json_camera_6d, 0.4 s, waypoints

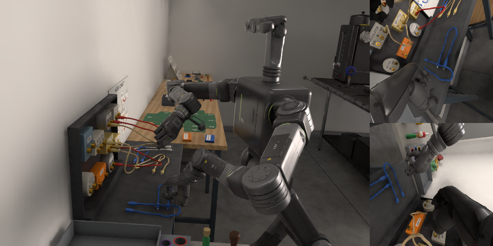R -110 89 1270, -75 64 16, 5 29 -96, 10, tips 18 29 106, 18 65 108, 6 43 74, -10 41 66, -21 39 59. L -38 290 1178, -16 98 14, 78 22 -59, 10, tips 17 -29 106, 18 -65 108, 7 -43 74, -10 -40 66, -22 -39 60. Base. Camera 1513, 4 -95 -29
{"right": {"position": [-0.110, 0.089, 1.270], "rotation": [0.659, 0.709, 0.252, 0.050, 0.292, -0.955], "gripper": 0.010, "thumb": [0.018, 0.029, 0.106], "index": [0.018, 0.065, 0.108], "middle": [0.006, 0.043, 0.074], "ring": [-0.010, 0.041, 0.066], "little": [-0.021, 0.039, 0.059]}, "left": {"position": [-0.038, 0.290, 1.178], "rotation": [0.603, -0.013, 0.797, 0.780, 0.216, -0.587], "gripper": 0.010, "thumb": [0.017, -0.029, 0.106], "index": [0.018, -0.065, 0.108], "middle": [0.007, -0.043, 0.074], "ring": [-0.010, -0.040, 0.066], "little": [-0.022, -0.039, 0.060]}, "base": [0.000, 0.000, 0.000]}

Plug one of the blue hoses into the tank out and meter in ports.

{"right": {"position": [-0.097, 0.149, 1.276], "rotation": [0.658, 0.739, 0.148, -0.107, 0.286, -0.952], "gripper": 0.010, "thumb": [0.018, 0.030, 0.106], "index": [0.017, 0.065, 0.108], "middle": [0.006, 0.043, 0.074], "ring": [-0.010, 0.041, 0.067], "little": [-0.021, 0.039, 0.059]}, "left": {"position": [-0.085, 0.283, 1.185], "rotation": [0.799, 0.314, 0.513, 0.438, 0.282, -0.854], "gripper": 0.010, "thumb": [0.017, -0.029, 0.107], "index": [0.017, -0.065, 0.108], "middle": [0.007, -0.043, 0.074], "ring": [-0.010, -0.040, 0.066], "little": [-0.021, -0.039, 0.059]}, "base": [0.000, 0.000, 0.000]}
